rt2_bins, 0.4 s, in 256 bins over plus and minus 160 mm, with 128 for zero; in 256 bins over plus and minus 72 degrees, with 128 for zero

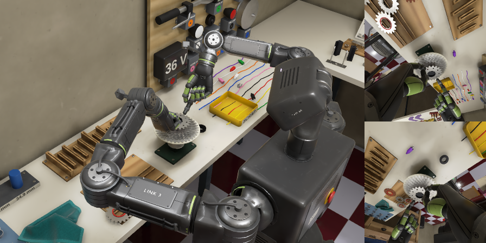R 492 -173 206, -14 97 -21, -11 -23 -97, 0, tips 33 78 95, 29 112 121, 5 41 64, -10 37 59, -22 37 54. L 481 -101 204, 9 -97 -21, 14 -20 97, 0, tips 33 -78 94, 29 -109 122, 5 -40 64, -10 -38 59, -22 -38 55. Base. Camera -210 768 1067, 47 -62 -63, -77 -64 5

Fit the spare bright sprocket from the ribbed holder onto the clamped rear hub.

0 128 128 121 128 128 128 255 128 128 128 128 128 128 128 128 128 128 128 128 128 128 128 128 128 121 128 128 128 255 128 128 128 129 127 127 128 128 128 128 128 128 128 128 128 128 128 128
